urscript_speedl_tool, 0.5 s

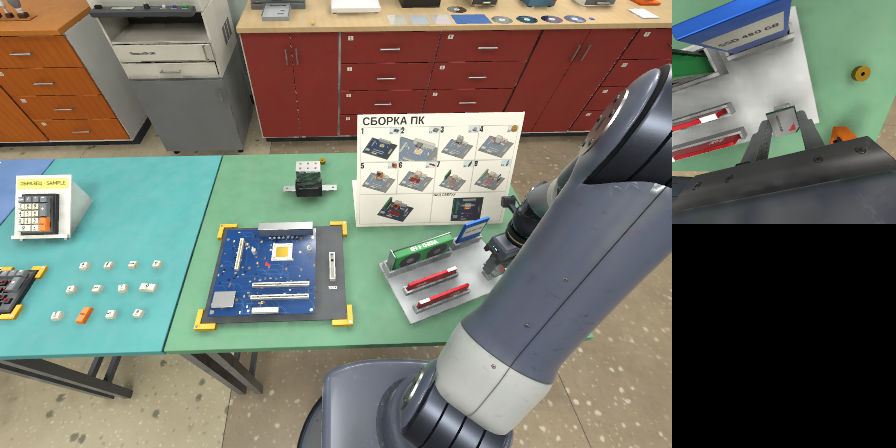R 385 631 367, 1 100 2, 94 -1 35, 39. Base. Head 0 52. Camera 688, 0 79 62, 100 0 0

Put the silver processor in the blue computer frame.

speedl(in_tool([0.016, -0.019, -0.102, 0.00, 0.04, 0.10]), a=5)
rq_move(176)
set_base([0.000, 0.000, 0.000])
set_head([0.00, 0.00])
